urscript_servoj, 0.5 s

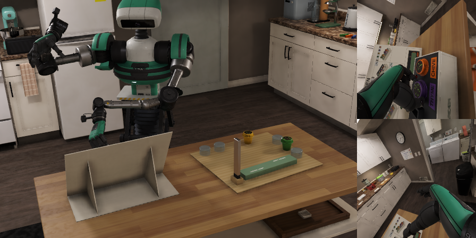R joints 78 55 -37 107 -132 86 -71, 557 -233 541, 68 51 -53, 59 -80 -2, 96, tips 15 -12 123, 21 106 124, 4 106 125, -13 107 122, -28 104 102. L joints 55 -6 -72 71 2 -91 41, 506 -66 96, 15 45 -88, -96 27 -3, 27, tips 15 -17 124, 15 -73 125, 6 -45 63, -10 -43 56, -22 -41 51. Torso joints 373. Base. Camera 2175 525 983, -91 -14 -39, -13 99 -4
servoj([1.3696, 0.9575, -0.6498, 1.8700, -2.2983, 1.4964, -1.2391]) # right
rq_move(0) # right
set_thumb([0.015, -0.012, 0.123]) # right
set_index([0.021, 0.106, 0.124]) # right
set_middle([0.004, 0.106, 0.125]) # right
set_ring([-0.013, 0.107, 0.122]) # right
set_little([-0.028, 0.104, 0.102]) # right
servoj([0.9521, -0.0980, -1.2603, 1.2430, 0.0410, -1.5809, 0.7114]) # left
rq_move(183) # left
set_thumb([0.015, -0.017, 0.124]) # left
set_index([0.015, -0.073, 0.125]) # left
set_middle([0.006, -0.045, 0.063]) # left
set_ring([-0.010, -0.043, 0.056]) # left
set_little([-0.022, -0.041, 0.051]) # left
set_torso([0.373])
set_base([0.000, 0.000, 0.0000])

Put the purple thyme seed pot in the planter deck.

servoj([0.9502, -0.0955, -1.2606, 1.2470, 0.0404, -1.5815, 0.7123]) # left
rq_move(156) # left
set_thumb([0.015, -0.009, 0.124]) # left
set_index([0.015, -0.083, 0.126]) # left
set_middle([0.006, -0.044, 0.065]) # left
set_ring([-0.010, -0.042, 0.058]) # left
set_little([-0.022, -0.040, 0.052]) # left
set_base([0.000, 0.000, 0.0001])
